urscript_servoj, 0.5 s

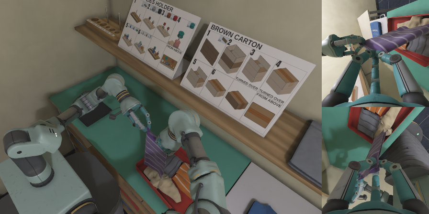R joints 142 42 -119 109 158 -86 -100, 423 -155 342, 7 29 -95, -100 0 -8, 2, tips 0 -7 147, 0 9 145, -10 7 148. L joints 70 26 -36 114 -104 89 164, 427 -28 342, -4 -89 -45, -33 44 -84, 0, tips 0 7 148, 5 -2 148, -9 -5 149. Torso joints 294. Base. Camera 47 -437 1043, 53 46 -71, 70 -71 6
servoj([2.4858, 0.7370, -2.0684, 1.9062, 2.7619, -1.4924, -1.7474]) # right
rq_move(251) # right
set_thumb([0.000, -0.007, 0.147]) # right
set_index([0.000, 0.009, 0.145]) # right
set_middle([-0.010, 0.007, 0.148]) # right
servoj([1.2218, 0.4578, -0.6324, 1.9882, -1.8236, 1.5618, 2.8666]) # left
rq_move(255) # left
set_thumb([0.000, 0.007, 0.148]) # left
set_index([0.005, -0.002, 0.148]) # left
set_middle([-0.009, -0.005, 0.149]) # left
set_torso([0.294])
set_base([0.000, 0.000, 0.0000])

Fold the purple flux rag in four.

servoj([2.4262, 0.7399, -2.0946, 1.9365, 2.6676, -1.4056, -1.7750]) # right
rq_move(189) # right
set_thumb([0.000, 0.021, 0.127]) # right
set_index([-0.026, -0.015, 0.118]) # right
set_middle([0.025, -0.014, 0.117]) # right
servoj([1.1495, 0.4630, -0.6446, 1.9743, -1.8473, 1.5463, 2.7975]) # left
rq_move(178) # left
set_thumb([0.000, -0.022, 0.127]) # left
set_index([-0.030, 0.017, 0.115]) # left
set_middle([0.028, 0.016, 0.116]) # left
set_base([0.000, 0.000, -0.0004])
